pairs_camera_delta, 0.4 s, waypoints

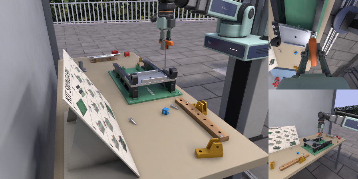R 149 -207 959, 4 91 41, 83 -26 50, 16. Base. Camera 1237, -3 -90 -43

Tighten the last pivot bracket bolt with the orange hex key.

position x=+3 y=-9 z=-17 rotation rx=-0.2 ry=-6.0 rz=-2.8 grip=-16 | base forward=+0 left=+0 turn_left=+0.0
